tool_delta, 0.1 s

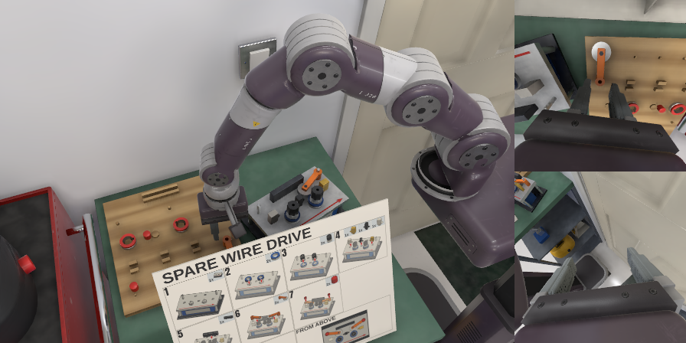R 678 696 860, -66 74 9, 23 9 97, 94. L -66 809 496, 1 100 0, -98 1 -20, 34. Base. Camera 884, 0 77 63, 100 0 0

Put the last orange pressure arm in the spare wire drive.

R500500500 L499500506 B500500500
